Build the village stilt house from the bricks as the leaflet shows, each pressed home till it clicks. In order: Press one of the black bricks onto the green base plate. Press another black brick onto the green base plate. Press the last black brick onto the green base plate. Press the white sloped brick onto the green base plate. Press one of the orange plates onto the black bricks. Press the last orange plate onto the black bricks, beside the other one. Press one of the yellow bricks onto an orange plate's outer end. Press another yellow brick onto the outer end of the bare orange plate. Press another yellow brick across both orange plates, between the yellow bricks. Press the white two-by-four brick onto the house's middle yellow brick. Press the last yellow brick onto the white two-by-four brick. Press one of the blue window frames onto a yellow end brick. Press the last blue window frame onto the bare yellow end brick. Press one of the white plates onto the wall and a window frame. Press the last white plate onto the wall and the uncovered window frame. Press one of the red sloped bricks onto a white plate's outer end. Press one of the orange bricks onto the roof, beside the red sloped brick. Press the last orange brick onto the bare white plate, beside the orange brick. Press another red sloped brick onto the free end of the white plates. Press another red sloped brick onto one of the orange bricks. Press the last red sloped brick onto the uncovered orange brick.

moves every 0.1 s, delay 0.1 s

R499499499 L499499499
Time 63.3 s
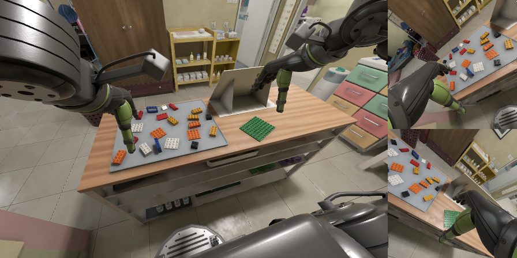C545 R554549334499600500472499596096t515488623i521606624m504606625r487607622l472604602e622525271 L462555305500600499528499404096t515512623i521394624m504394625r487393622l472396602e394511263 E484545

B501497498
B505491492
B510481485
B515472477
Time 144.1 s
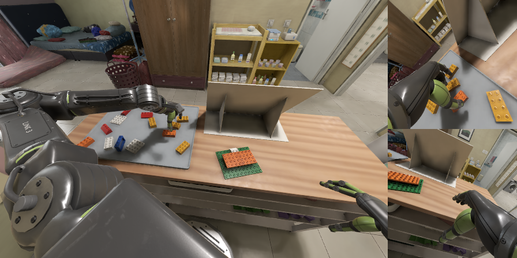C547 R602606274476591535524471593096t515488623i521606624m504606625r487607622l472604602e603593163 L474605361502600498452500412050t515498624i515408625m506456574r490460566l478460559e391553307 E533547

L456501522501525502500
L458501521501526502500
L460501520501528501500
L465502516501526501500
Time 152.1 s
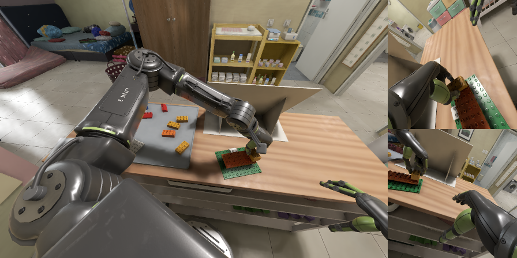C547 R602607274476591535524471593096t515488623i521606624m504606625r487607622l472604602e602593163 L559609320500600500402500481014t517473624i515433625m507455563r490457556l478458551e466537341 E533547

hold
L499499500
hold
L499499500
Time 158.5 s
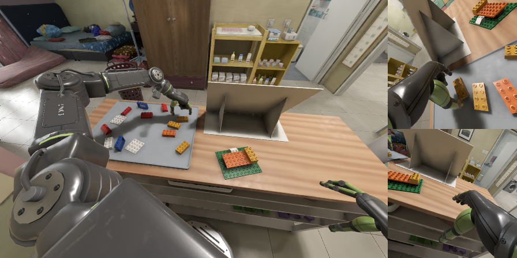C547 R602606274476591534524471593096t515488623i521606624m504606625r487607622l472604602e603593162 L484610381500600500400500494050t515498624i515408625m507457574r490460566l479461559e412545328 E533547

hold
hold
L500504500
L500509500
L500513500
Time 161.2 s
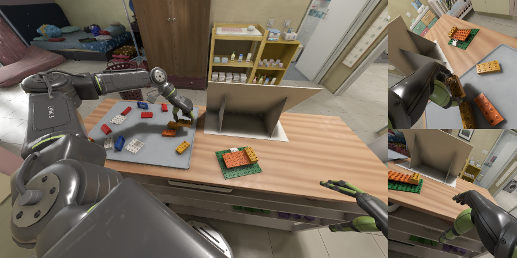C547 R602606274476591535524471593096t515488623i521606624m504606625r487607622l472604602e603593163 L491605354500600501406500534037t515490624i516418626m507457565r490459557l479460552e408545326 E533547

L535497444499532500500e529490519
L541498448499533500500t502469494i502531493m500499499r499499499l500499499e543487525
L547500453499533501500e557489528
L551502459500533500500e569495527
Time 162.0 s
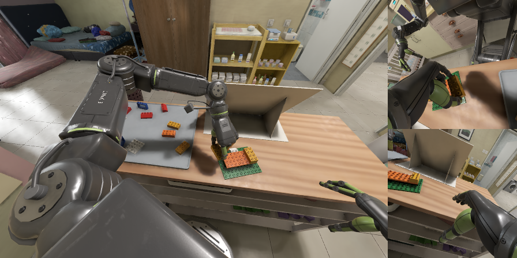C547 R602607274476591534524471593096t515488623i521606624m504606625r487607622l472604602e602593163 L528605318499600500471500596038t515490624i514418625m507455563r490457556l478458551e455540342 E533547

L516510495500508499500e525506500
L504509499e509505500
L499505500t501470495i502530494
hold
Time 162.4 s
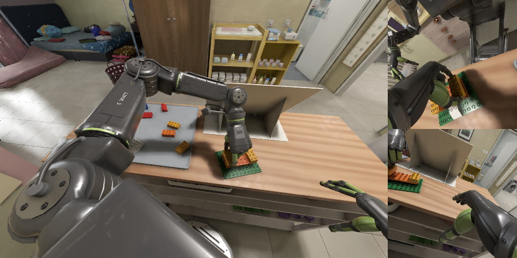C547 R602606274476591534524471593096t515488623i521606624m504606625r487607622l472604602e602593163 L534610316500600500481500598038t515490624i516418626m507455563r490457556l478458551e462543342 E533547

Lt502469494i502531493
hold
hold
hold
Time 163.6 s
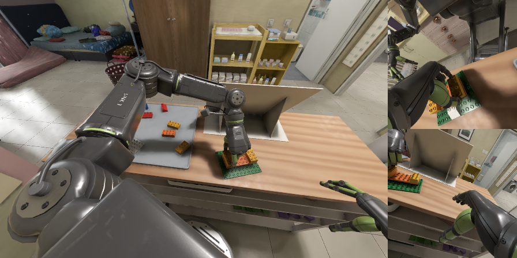C547 R602606274476591535524471593096t515488623i521606624m504606625r487607622l472604602e602593163 L534611316500600500481500598038t515490624i514418625m507455563r490457556l478458551e462543342 E533547

hold
hold
L498506500
L498512501500500501500
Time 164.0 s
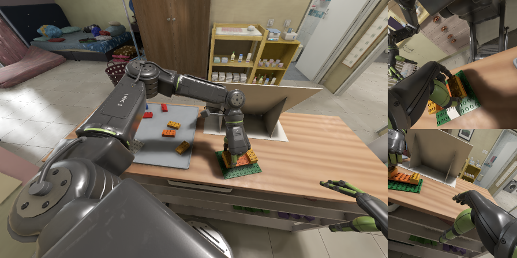C547 R602606274476591535524471593096t515488623i521606624m504606625r487607622l472604602e602593163 L534612316500600500481500598038t515490624i514418625m507455563r490457556l478458551e462544342 E533547

L497515501
L497518501
L497516502
hold
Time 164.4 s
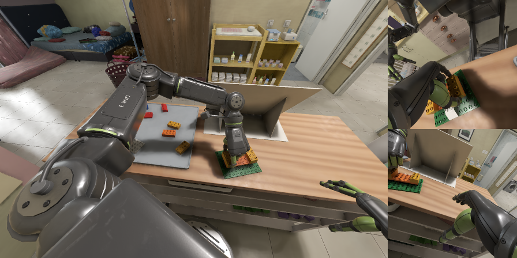C546 R602606274476591535524471593096t515488623i521606624m504606625r487607622l472604602e603593163 L534614317500600500481500598038t514490624i514418625m507455563r490457556l478458551e462546343 E533547

L497511501
Lt503469494i505531493
L497510501t502476497i503524497
L498505501t501492500i501508500
L498499500500500500500t500501500i499499500
L499498500t500503500i500497500
L499497500t500505500i500495500
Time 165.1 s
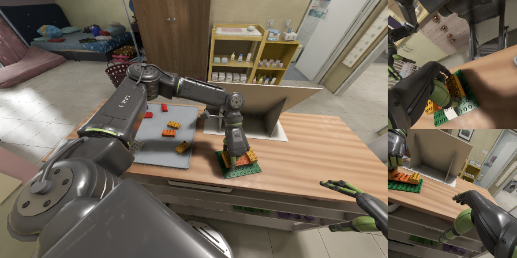C547 R602606274476591535524471593096t515488623i521606624m504606625r487607622l472604602e602593163 L534614316500600500481500598041t514492624i513416625m507455563r490457556l478458551e461546342 E533547

L499493500t501508500i501492500m500501505r500501502l500502504e502492499
L497487500t501505500i501494500m500500506r500502506l500501503e499489499
L490483502501497500500i501497500m500500506r500502506l501502506e486491500
L480481506501492500500m500500506r500500502l501500503e472491500
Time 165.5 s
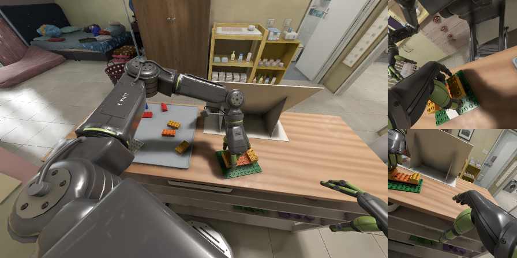C547 R602606274476591535524471593096t515488623i521606624m504606625r487607622l472604602e602592163 L533610316500600500480500598051t515498624i514408625m507456568r490459560l478460554e459542342 E533547

L466485512500486500500t500499500m500501505r500500502l500500503e456493498
L455490516499481500500r500500502l500500502e440495493
L448493519500478499500e432498486
L445496520500478500500r500500502e429502479
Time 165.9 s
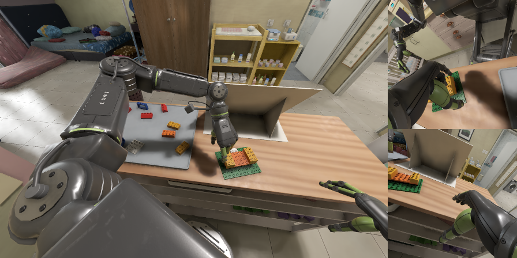C547 R602607274476591535524471593096t515488623i521606624m504606625r487607622l472604602e602593162 L518605322500600500458500591050t515498624i515408625m507457574r490459563l478460558e435540339 E533547

L445498519500478500500r500500502l501500501e435506474
L449501518500479500500
L456503516500481500500
L465505513500485501500
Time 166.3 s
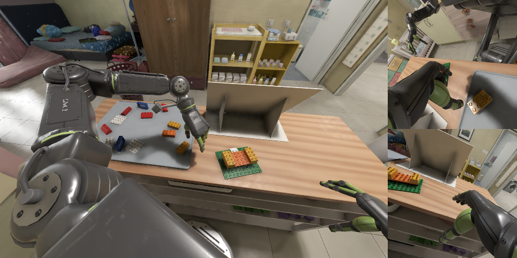C547 R602606274476591535524471593096t515488623i521606624m504606625r487607622l472604602e603593163 L496605330501600500431500572050t515498624i515408625m507457574r490459565l479460559e409544326 E533547

L477507509500490501500
L486508505500494500500
L494505503
hold
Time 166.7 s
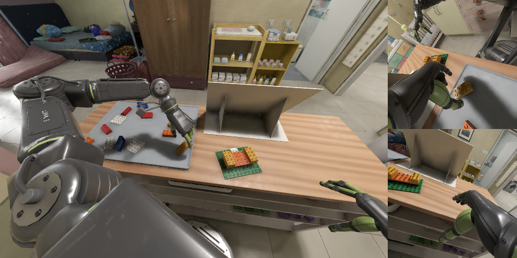C547 R602606274476591535524471593096t515488623i521606624m504606625r487607622l472604602e603593163 L486608334501600500422500562050t515498624i515408625m507457574r490459566l479460559e403547321 E533547

hold
hold
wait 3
L501500500
hold
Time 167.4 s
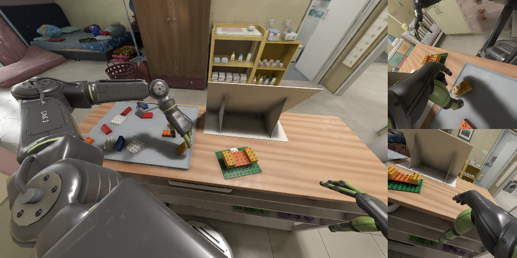C547 R602606274476591535524471593096t515488623i521606624m504606625r487607622l472604602e603593163 L486608334500600500422500562050t515498624i515408625m507457574r490459566l479460559e403547321 E533547

hold
hold
L501504500t500487500i500513500
L501510500
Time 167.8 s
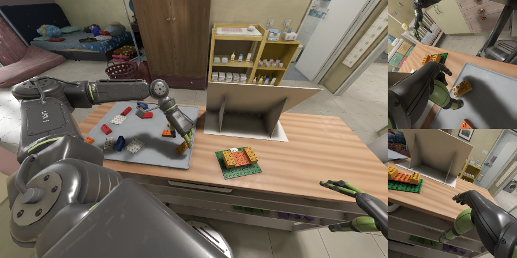C547 R602606274476591535524471593096t515488623i521606624m504606625r487607622l472604602e603593163 L487609334500600500422500562045t515495624i515411625m507457574r490459566l479460559e403547322 E533547

L500512500t500488500i500512500
L500512500t500497500i501504500
L500512500t501488499i502513499m500500498r500500498l500500499
L500512500t500498500i500502500m500500501r500500501l500501501
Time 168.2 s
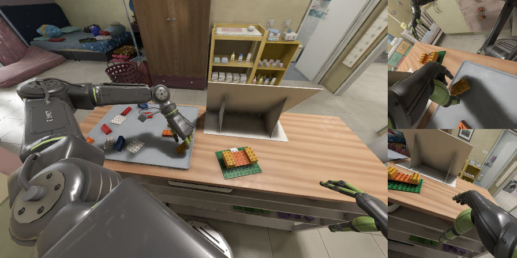C547 R602606274476591535524471593096t515488623i521606624m504606625r487607622l472604602e603593163 L487615334500600500422500562026t515482624i516425625m507457573r490459565l479460559e404548322 E533547

L500510500t500493499i500508499m500499500r500501500l500501500
L500507500t500503500i499495500m500500501r500500501l500500501
L500503500t500503500
hold
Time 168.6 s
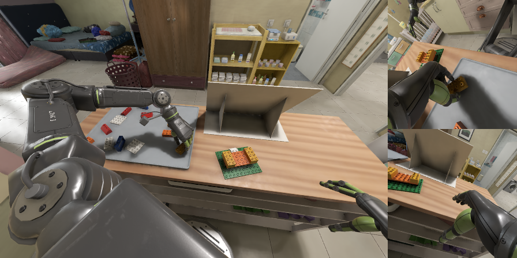C547 R602606274476591535524471593096t515488623i521606624m504606625r487607622l472604602e603593163 L487618334500600500422500562024t515480624i515426625m507457574r490460566l479461560e405549323 E533547

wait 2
L500500500t500494500i500505500
L500501500t500488500i500511500
Lt500488500i500511500
Lt500499500i500502500
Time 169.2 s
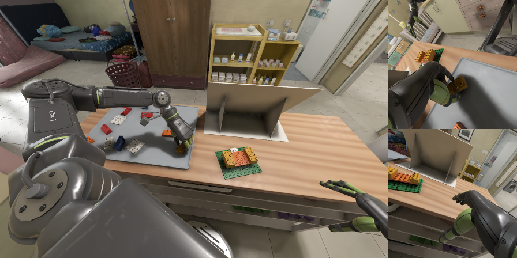C547 R602606274476591535524471593096t515488623i521606624m504606625r487607622l472604602e603593163 L487618334500600500422500562016t515475624i515431625m507457574r490460566l479461560e405549323 E533547

Lt501491497i502510497m500500499r500500499l500500499
L500499500t502479493i504521493m500500497r500500497l501500497
L500496500t503471489i504527489
L501491499i504526490m500500497r500500497l501499497
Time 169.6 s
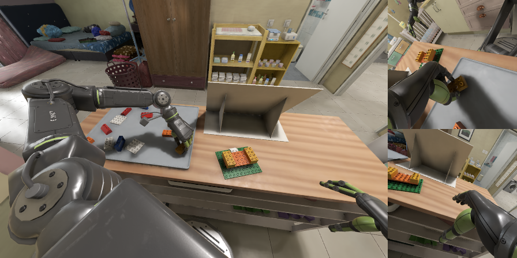C547 R602606274476591535524471593096t515488623i521606624m504606625r487607622l472604602e603593163 L487618334500600500422500562013t515473624i516432625m507457572r490460564l479461558e405549323 E533547

L505485498500501501500t503471490i504528490m500500497r500500497l501500498
L512481496500504501500m500500497l500500498
L525480491500508500500i503528489m500500497r500500497l500500498e522487516
L537481488500512500500
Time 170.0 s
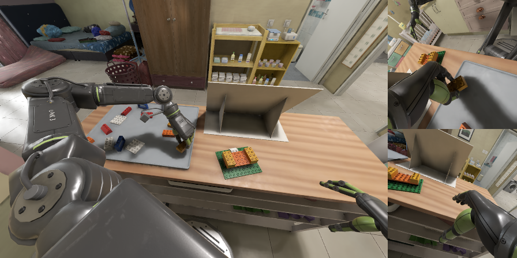C547 R602606274476591535524471593096t515488623i521606624m504606625r487607622l472604602e603593163 L491612333500600500424500566013t515473624i515432625m507457568r490460561l479460555e409546326 E533547

L545482486500515500500m500500497r500499497l500499498
L551483484499517500500
L553484482500518500500e560487524
L554486482500518500500m500499498r500499498l500499498e563488519
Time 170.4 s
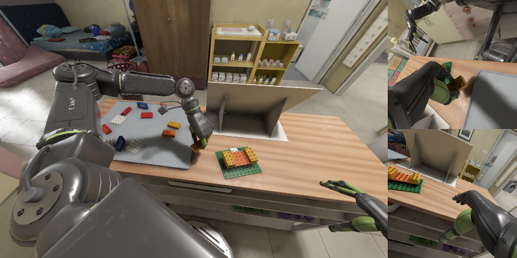C547 R602607274476591534524471593096t515488623i521606624m504606625r487607622l472604602e603593163 L511604327500600500442500581013t515473624i515432625m507457565r490459558l479459553e432540338 E533547

L553488482500518500500e564491513
L553491482500518499500e566496508
L549494483500516499500m500499499r499499499e562498502
L544498485500514500500
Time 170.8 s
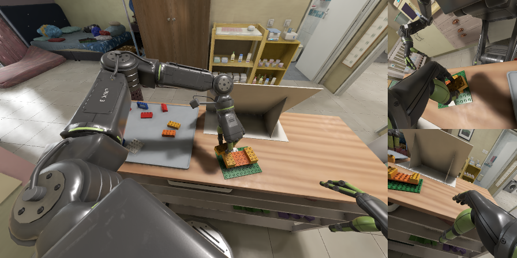C547 R602607274476591534524471593096t515488623i521606624m504606625r487607622l472604602e602593163 L534600319500600500466500594013t515473624i515432625m507456563r490458556l478459551e460537341 E533547

L532505489500511500500
L521511493500508499500
L509512497
L501509499
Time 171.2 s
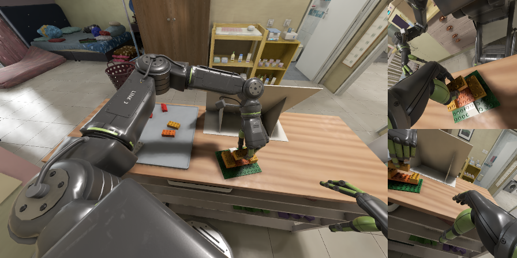C547 R602606274476591535524471593096t515488623i521606624m504606625r487607622l472604602e602593163 L547603315499600500481500598014t515473624i515432625m507455563r490458556l478458551e473541340 E533547

L498505500
hold
L499499500
hold
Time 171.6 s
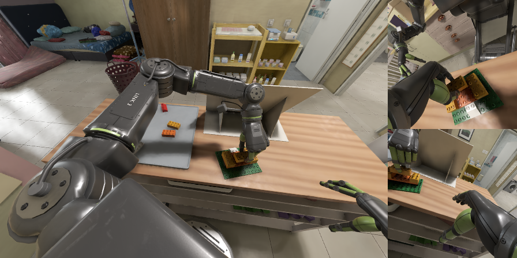C547 R602606274476591535524471593096t515488623i521606624m504606625r487607622l472604602e602593163 L547605315500600500480500598014t515473624i515432625m507455563r490458556l478458551e473542340 E533547

hold
hold
L498499500
L497498500
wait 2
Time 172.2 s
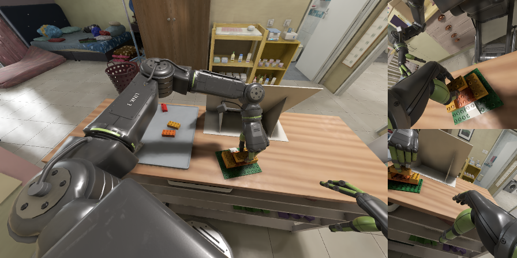C547 R602606274476591535524471593096t515488623i521606624m504606625r487607622l472604602e602593163 L547605315500600500480500598014t515473624i515432625m507455563r490458556l478458551e473542340 E533547

hold
L499503499500501500500
L500507499
L500507500
L499505500
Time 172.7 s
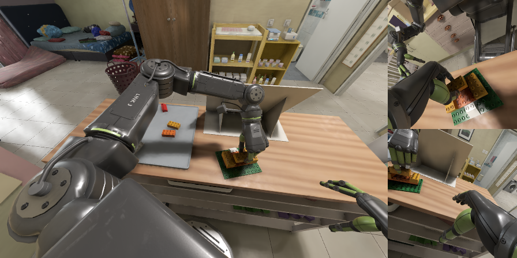C547 R602606274476591535524471593096t515488623i521606624m504606625r487607622l472604602e602593163 L547607315500600500481500598014t515473624i515432625m507455563r490458556l478458551e474543340 E533547

L497502499
L496500499e499496500
L498501500
L500503500
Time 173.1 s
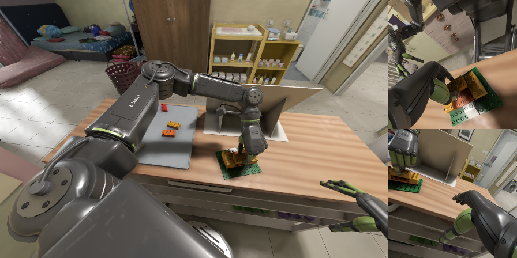C547 R602607274476591535524471593096t515488623i521606624m504606625r487607622l472604602e602593163 L547608315500600500481500598014t515473624i515432625m507455563r490458556l478458551e474543340 E533547

hold
hold
hold
L499502500
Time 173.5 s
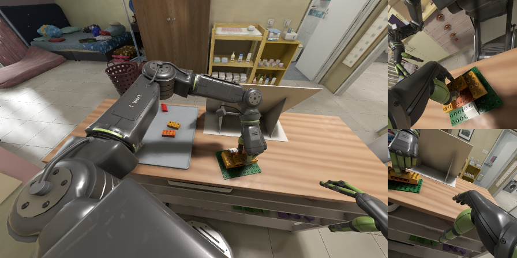C547 R602607274476591534524471593096t515488623i521606624m504606625r487607622l472604602e602593163 L547610315500600500481500598014t515473624i515432625m507455563r490458556l478458551e474543340 E533547

L498505500500500499500
L498506500
L498504500
L499502500
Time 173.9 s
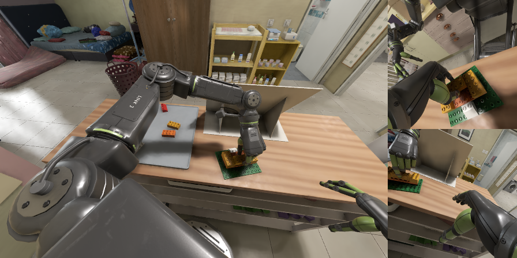C547 R602607274476591535524471593096t515488623i521606624m504606625r487607622l472604602e602593163 L547612315500600500481500598014t515473624i515432625m507455563r490458556l478458551e474545341 E533547

hold
hold
L498506500
L498512500
L497516501500501501500
